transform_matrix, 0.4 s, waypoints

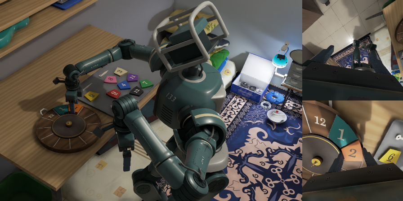R 461 -382 45, 0 0 -100, -29 -96 0, 57. L 329 259 387, 0 0 -100, 0 -100 0, 110. Base. Camera 495 1154 1412, -20 -73 -65, -98 21 6
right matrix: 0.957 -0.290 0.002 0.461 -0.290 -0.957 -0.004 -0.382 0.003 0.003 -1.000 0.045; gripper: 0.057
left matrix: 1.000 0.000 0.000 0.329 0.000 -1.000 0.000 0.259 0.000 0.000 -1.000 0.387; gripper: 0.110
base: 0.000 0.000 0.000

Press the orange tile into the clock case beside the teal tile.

right matrix: 0.957 -0.290 0.002 0.459 -0.290 -0.957 -0.004 -0.382 0.004 0.003 -1.000 0.030; gripper: 0.047
